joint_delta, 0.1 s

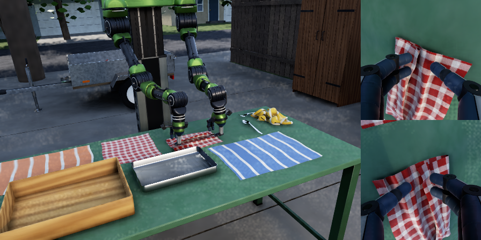R joints -14 35 57 -6 -83 -161, 612 -89 42, -49 0 -87, -87 10 48, 27, tips 0 -23 145, 12 22 146, -12 21 146. L joints -10 34 60 -7 -84 -163, 612 134 40, -49 0 -87, 86 15 -48, 27, tips 0 23 145, 12 -21 147, -12 -21 147. Torso joints 638. Base. Camera 1787 -504 673, -86 33 -39, 38 93 -5

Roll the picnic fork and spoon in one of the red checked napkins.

R491476546453518553503t500498500i500502500m500502500 L494477546466520546504t500502500i500498500m500498500 B500500500
